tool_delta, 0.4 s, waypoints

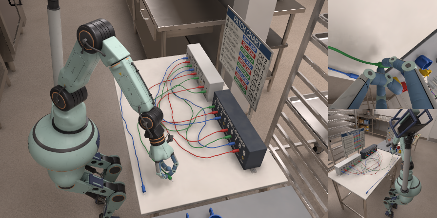R 19 980 666, 25 90 -35, 51 -43 -74, 17, tips 0 28 101, 11 1 143, -11 2 142. Base. Camera 1037, 0 68 73, 100 0 0

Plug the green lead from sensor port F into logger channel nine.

R595534503499523453485t500500500i482498490m518498489 B500500500
